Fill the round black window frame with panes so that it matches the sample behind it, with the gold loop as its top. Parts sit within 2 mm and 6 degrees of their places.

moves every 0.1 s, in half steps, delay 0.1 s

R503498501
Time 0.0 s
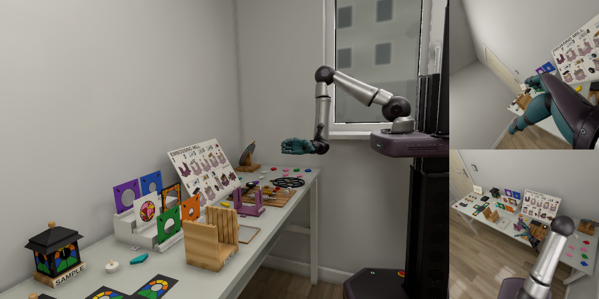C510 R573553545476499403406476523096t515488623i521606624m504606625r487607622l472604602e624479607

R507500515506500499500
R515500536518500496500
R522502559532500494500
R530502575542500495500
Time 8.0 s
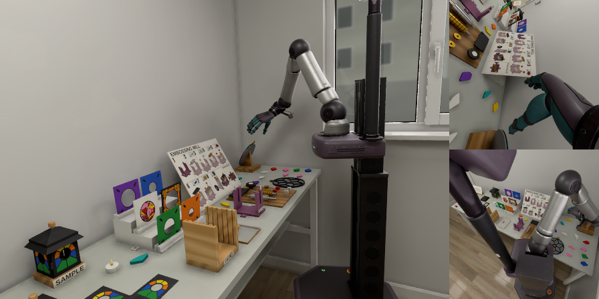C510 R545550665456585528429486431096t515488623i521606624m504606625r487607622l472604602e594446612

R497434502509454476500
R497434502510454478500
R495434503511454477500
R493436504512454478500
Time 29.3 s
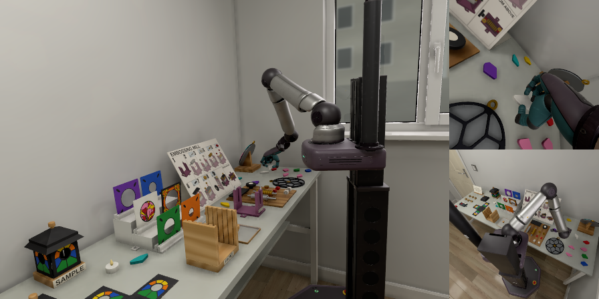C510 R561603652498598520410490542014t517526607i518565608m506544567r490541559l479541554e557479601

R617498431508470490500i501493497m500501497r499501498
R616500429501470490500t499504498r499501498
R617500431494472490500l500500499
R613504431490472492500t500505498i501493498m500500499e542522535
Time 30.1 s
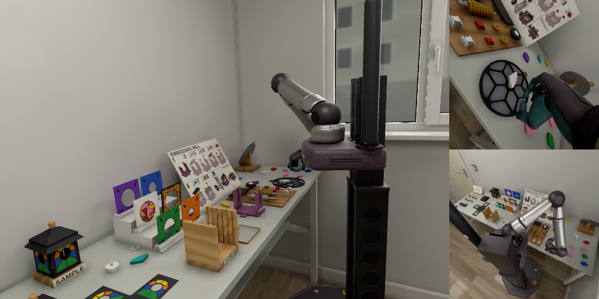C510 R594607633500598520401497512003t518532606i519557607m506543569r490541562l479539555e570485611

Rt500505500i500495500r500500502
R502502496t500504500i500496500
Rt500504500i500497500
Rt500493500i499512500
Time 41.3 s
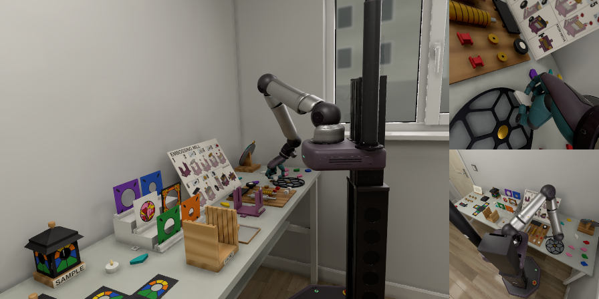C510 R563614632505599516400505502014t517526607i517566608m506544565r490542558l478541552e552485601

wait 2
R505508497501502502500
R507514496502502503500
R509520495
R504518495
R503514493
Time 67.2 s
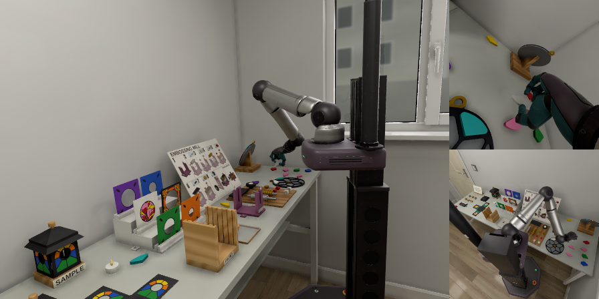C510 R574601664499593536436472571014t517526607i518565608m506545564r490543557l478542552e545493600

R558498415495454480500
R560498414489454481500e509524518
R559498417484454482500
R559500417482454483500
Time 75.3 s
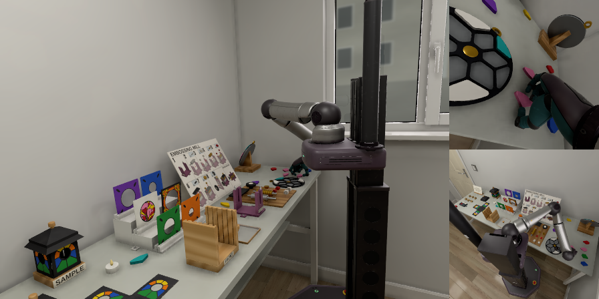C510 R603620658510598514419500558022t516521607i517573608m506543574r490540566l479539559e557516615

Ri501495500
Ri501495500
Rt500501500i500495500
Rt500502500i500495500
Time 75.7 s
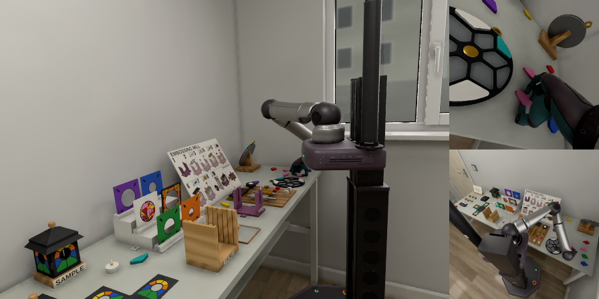C510 R603620658510598514419500558015t517526607i517567608m506543574r490540566l479539559e557516615

Rt500500499i500499499
Rt500503498i500497498m500500498r500500498l500500498
Rt501505497i501495497m500500497r500500497
Rm500500497l501500497
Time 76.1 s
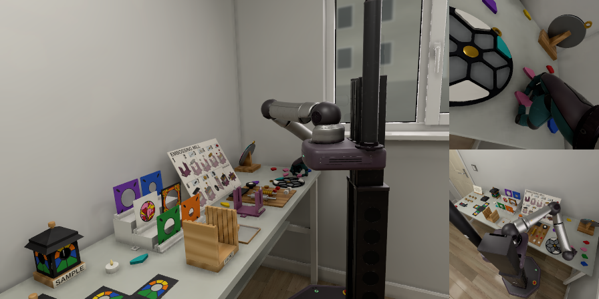C510 R603620658510599514419500558014t517525607i517565608m506543574r490540566l479539559e557516614

Rt500506498i501492497m500500497r500500497
Rm500500497r500500497l501500498
Rm500500497l500500498
Rt500505498m500500497r500500497l500500498
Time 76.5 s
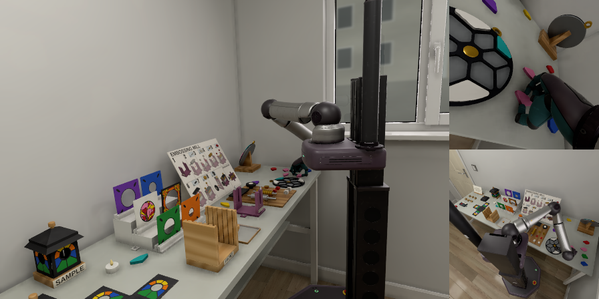C510 R603620658510599514419500558013t518526607i517566608m506543570r491540562l480539556e557516614

hold
R501496497m500500497r500501497l500501498
R501482497
R501464497500498500500
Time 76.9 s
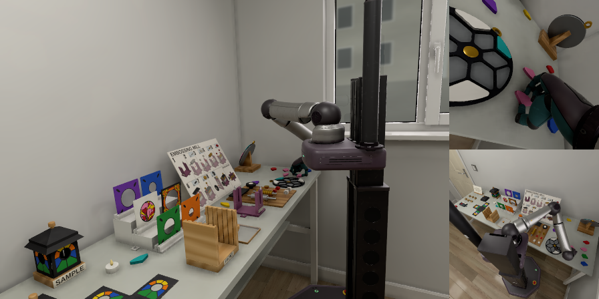C510 R603620658510599514419500558013t518526607i517566608m506544566r491540558l479540553e557516614

R500444496498488501500m500501498r499501499l500501498e490472492
R498432492498476501500
R493426485497464502500
R487430480497454502500m500501499r500501499
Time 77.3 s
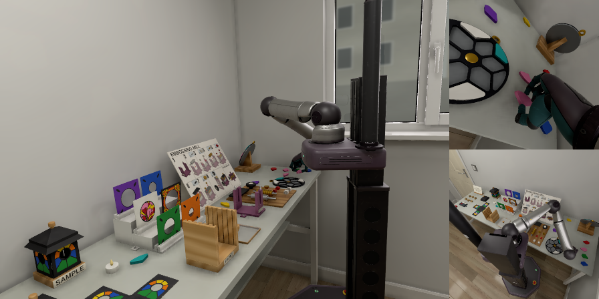C510 R603612657509599514415501553014t518526607i517565608m506544563r490541557l478541551e556512614

R479442466497450502500
R469460453498446501500
R463476443498446501500
R458488439500446500500
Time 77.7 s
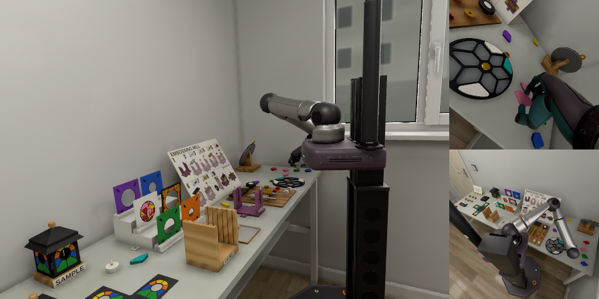C510 R599604652505599515404501529014t518526607i517565608m506545563r490542556l478541551e555508612

R459494436499446498500
R458498435501446497500
R458498435501446497500e460512473
R455500434501446497500e451514466
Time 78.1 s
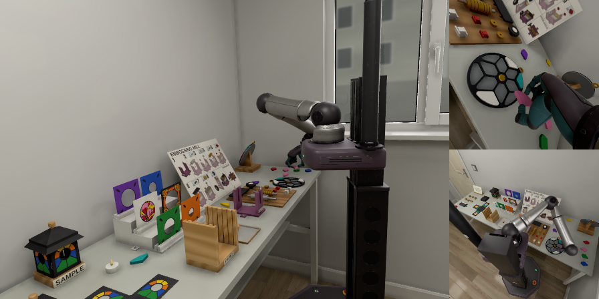C510 R593603643502599516400502501014t518526607i517565608m506545563r490542556l478541551e551508609

R456498436499446498500
R456498436498446497500
R456498436497446495500
R456500436494446494500
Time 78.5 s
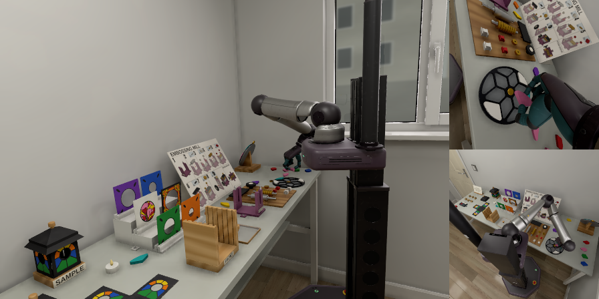C510 R586603633499599516404503472014t518526607i517565608m506545563r490542556l478541551e543510604

R456500436493446493500
R457500437491446494500
R457502437490446492500
R458508439490446492500e448518438
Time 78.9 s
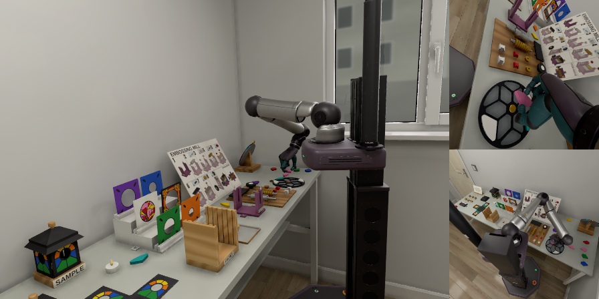C510 R579603624499599512416505446014t518526607i517565608m506545563r490542556l478541551e535511597

R463524447489446490500e454532444
R471542457488446491500t499506497r500501499e459544452
R481554472488450491500
R490558483489456493500
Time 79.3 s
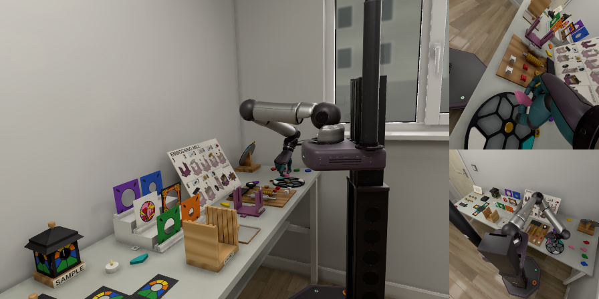C510 R573607616501600506435505424014t517526607i517565608m506545563r490543556l478541551e528514588

R495546491492470495500
hold
hold
hold
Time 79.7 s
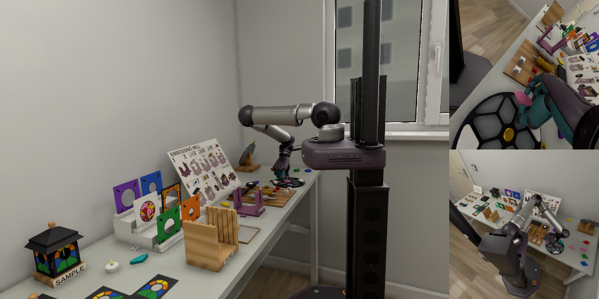C510 R572614614503600502448504415014t517526607i517566608m506545563r490543556l478541551e526521586

hold
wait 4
R504506500501498497500
R505512501502498496500
R505518501
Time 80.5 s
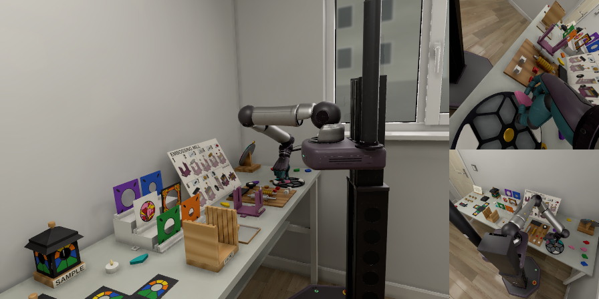C510 R572614614504600502449504414014t517526607i517566608m506545563r490543556l478541551e526521585

R503518501
R498512501502500499500
R495508503
R492504502501500502500
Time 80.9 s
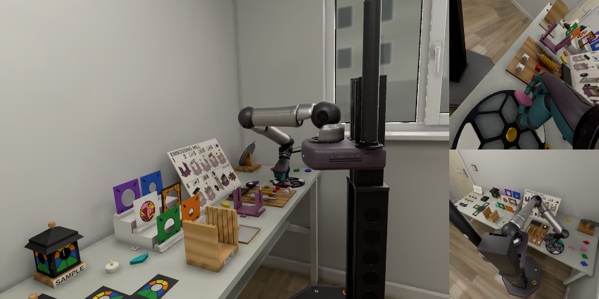C510 R572617615505600503449505414014t517526607i517566608m506545563r490543556l478541551e526523585

R492502502503500505500
R496504500506500513500
R500506500508500521500
R503506498511500526500
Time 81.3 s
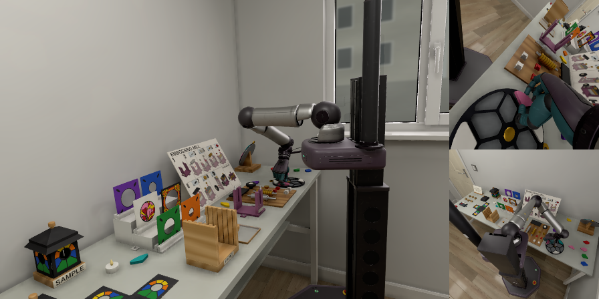C510 R571618615502600505449505414014t517526607i517566608m506545563r490543556l478541551e526523585

R503506498511500529500
R503504498508500521500
R503502498506500513500t499504498i501494498
Rt500501499i500498499
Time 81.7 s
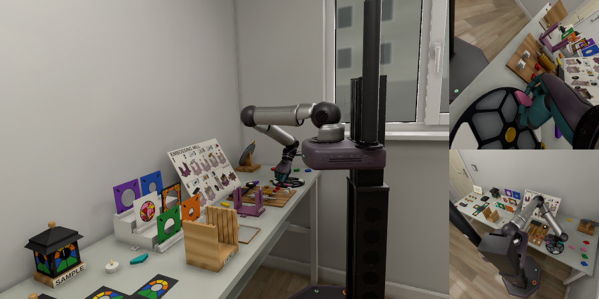C510 R571619615489599510448503414014t517526607i517566608m506545563r490543556l478541551e529522590

Rt500499500i500501500
Rt500496501i500503500
Rt499494500i499506500
Ri499508500m500499505r500498504l500500503
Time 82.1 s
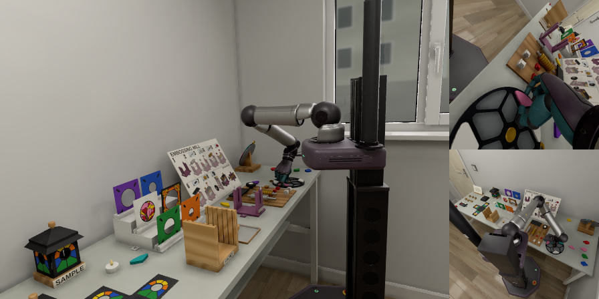C510 R571619615487599511448503414017t517524608i517567608m506545563r490543556l478541551e529521590

Rt500498499i499508500m500498507l500499503
Ri499505500m500498507r500498507l501498506
Ri500500499m500500506l500499504
Ri500498500m500500505r500500504l500500503
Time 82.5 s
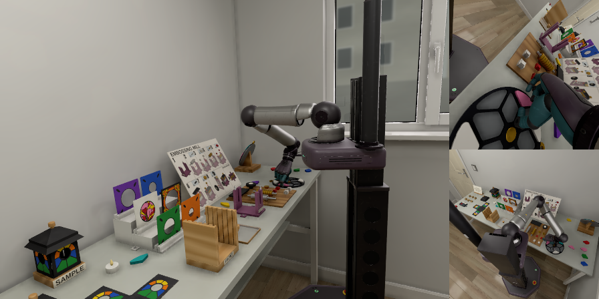C510 R571619615487599511448503414024t517520607i516576608m506543570r490540562l479540556e529521590

Rr500500502l500500502
Rr500500502
Ri500499500r500500502
Rl500500501
hold
R502496499
R502482499
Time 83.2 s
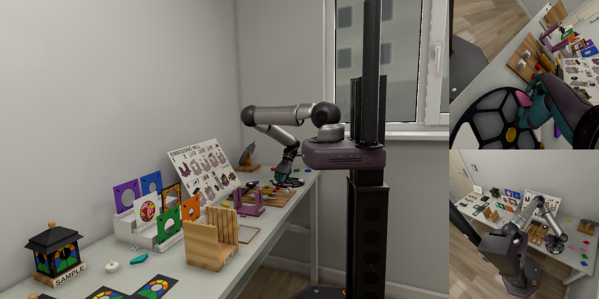C510 R571619615487599511448503414022t517521607i516573608m506543574r490540566l478540559e529521590

R500464500500502500500t499497500i499504500e495482491
R498448501500510500500e493470488
R493438504500522500500i500503500
R486436508498536501500
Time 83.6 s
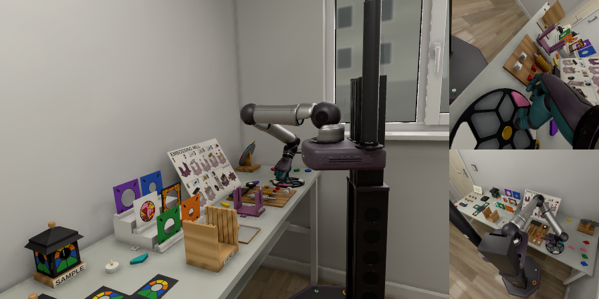C510 R571615615488599511447503415026t516519607i516576608m506543574r490540566l478540559e529519590

R478440511498544501500t500499500
R469454519498550501500
R458470523498552501500
R451484530501552502500
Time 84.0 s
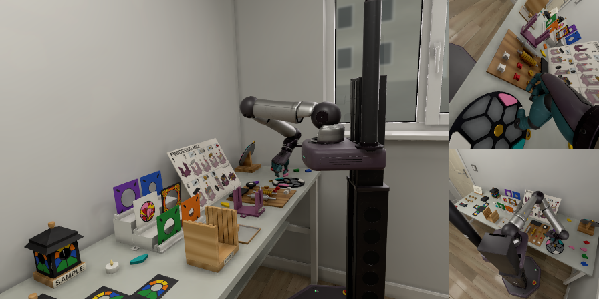C510 R567605618490599513429502430028t516517607i516577608m506543574r490540566l478540559e528511588

R447492532501552502500
R444496534501552502500e491476477
R443498533499552503500
R443498533501552502500
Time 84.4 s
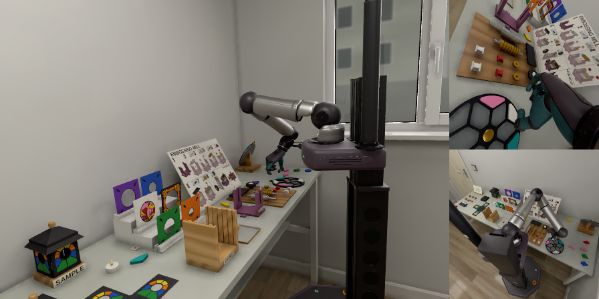C510 R559604623494599515412502452028t516517607i516577608m506543574r490540566l478540559e528506586

R444498534501552502500
R444498534501552502500
R444498534501552502500
R444498534501552502500
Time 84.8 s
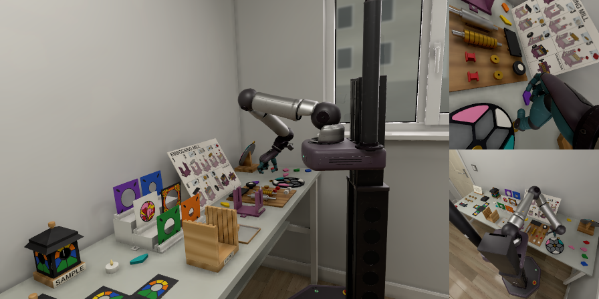C510 R550604628498599516403501478028t516517607i516577608m506543574r490540566l478540559e526502582

R443498533501552502500
R443500533501552502500e484484458
R445502533501552502500e484486458
R449514531501552502500e484496463
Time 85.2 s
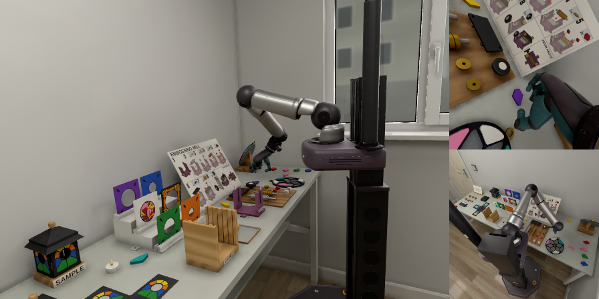C510 R542604634502599516400501505028t516517607i516577608m506543574r490540566l478540559e524498576

R457528526501552502500e482508467
R469544519501548502500
R481550511503542501500
R491540505503530501500
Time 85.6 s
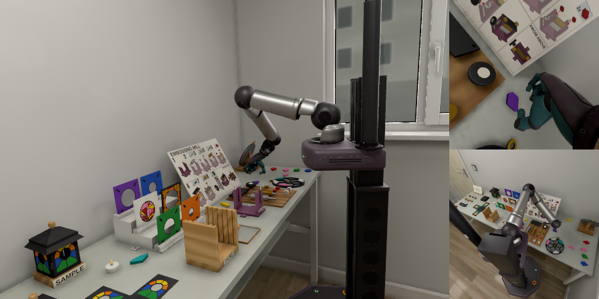C510 R536607637505599515404500529028t516517607i516577608m506543574r490540566l478540559e522499571

hold
hold
R502502499500502500500
hold
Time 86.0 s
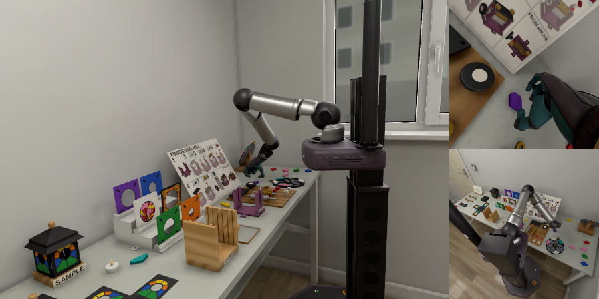C510 R534613638507599516409500541028t516517607i516577608m506543574r490540566l478540559e521502570

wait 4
R499514498
R497528499
R496538498502500499500
R499538498
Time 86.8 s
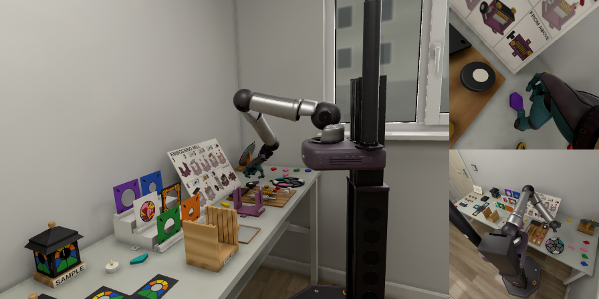C510 R534614638507599515409500541028t516517607i516577608m506543574r490540566l478540559e520503570

R499530498
R502522499
hold
hold
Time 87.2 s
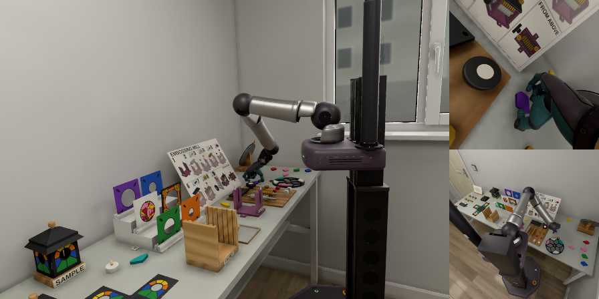C510 R534620638507598516409500541028t516517607i516577608m506543574r490540566l478540559e520507571

hold
Rt501505500i501495500
hold
Ri500495500
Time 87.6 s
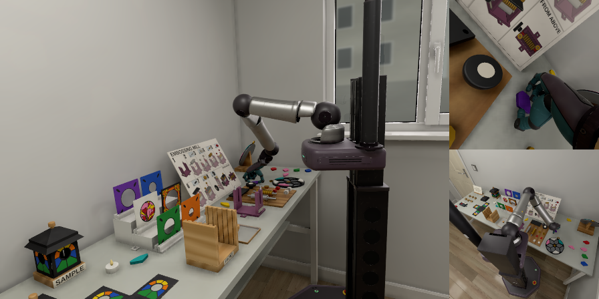C510 R534620638507598516409500541026t516518607i517576608m506543574r490540566l478540559e520508571

Rt500502500i500495500
Ri500495500
Rt499498499i500499499
Rt500501499i501498499m500500499r500500499
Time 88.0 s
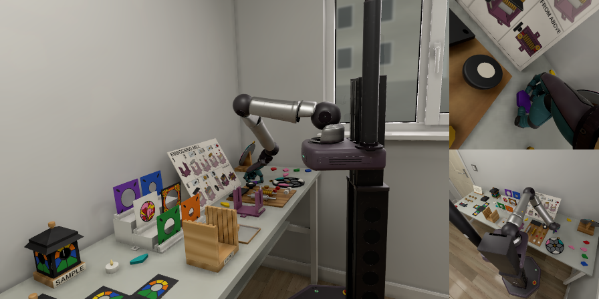C510 R534620638507598516409500541020t517522607i517570608m506543574r490540566l478540559e520508571

Rt501504499i501496498m500500497r500500497l501500497
Rt501505499
Rt501506498i501494498m500500497r500500497
Ri501493498m500500497r500500497l500500498
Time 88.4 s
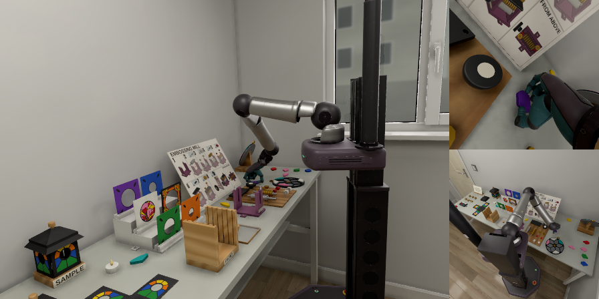C510 R534620638507598516409500541019t517522606i517569607m506543572r490540563l479540557e520508571

Rm500500497l500500498
Rt500505499m500500497r500500497l500501498
Rm500500497r500500497l501501498
hold
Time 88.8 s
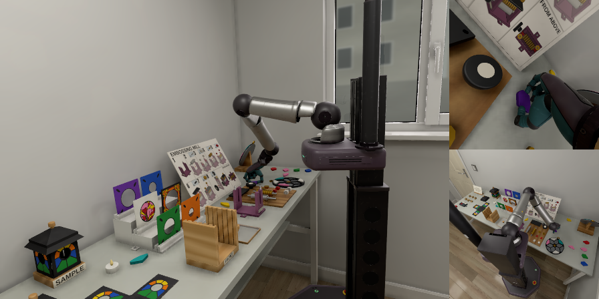C510 R534620638507598516409500541019t517522607i517570608m506543568r491540560l479540554e520507571

R502498499t500505498m500500497r499501498l500501498
R502484499
R500468500500498500500e501478490
R502452499500488500500m500501498r500501499l500501499e505468492
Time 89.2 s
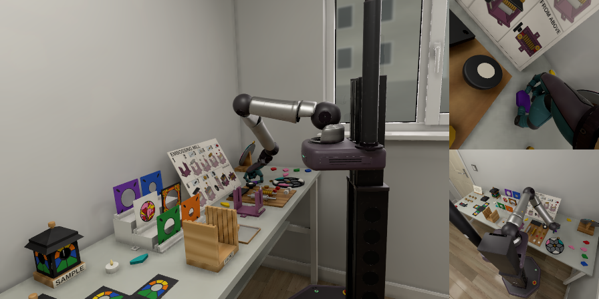C510 R534620638507598516409500541019t517522607i517569608m507543565r490541558l479541552e520507571

R502446499498476501500e507468500
R504444495499464503500
R505444497498456504500m500501500r500501499
R506446494497450502500
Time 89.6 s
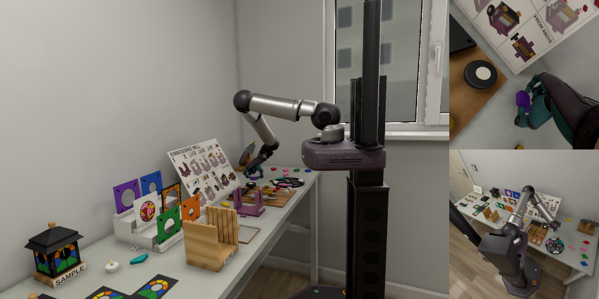C510 R534612638506598517405500532019t517522607i517569608m507544563r490542557l478542551e521503571

R507444496497448502500
R506444494497448502500
R506444491497448502500
R507446489497448502500e512486516
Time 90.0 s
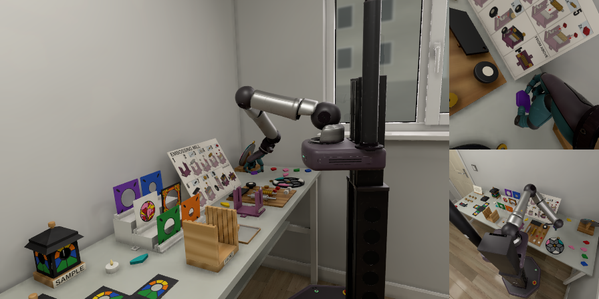C510 R534604637500599516400499506020t517522607i517569608m506545563r490542556l478542551e523499574

R508446486497446502500
R511450484496446500500
R511450479496446500500
R514456473496448500500
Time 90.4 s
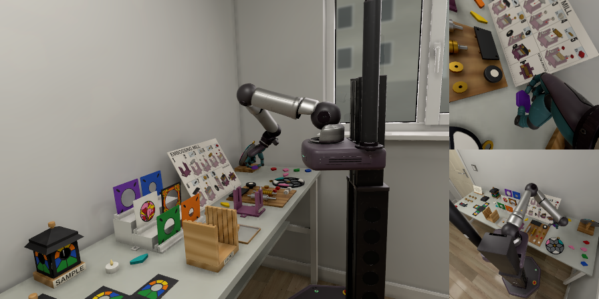C510 R535596635495599514402498478020t517522607i517569608m506545563r490543556l478542551e525496576

R517462466496448500500
R520474460496448500500
R522484456496448500500
R525492452496448500500e493514497
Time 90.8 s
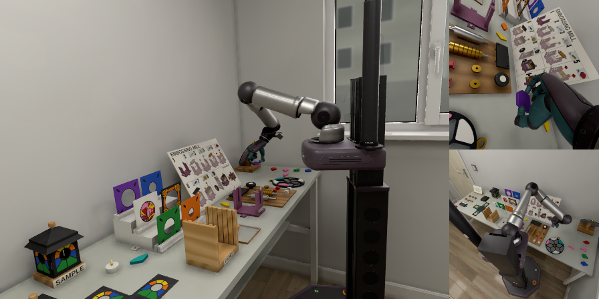C510 R536590631492599510412498452020t517522607i517569608m506545563r490543556l478542551e526494577

R527496453496448500500e492514495
R530498453496448500500e496508498
R532498457497448499500e508488505
R538498463496446498500e510486508
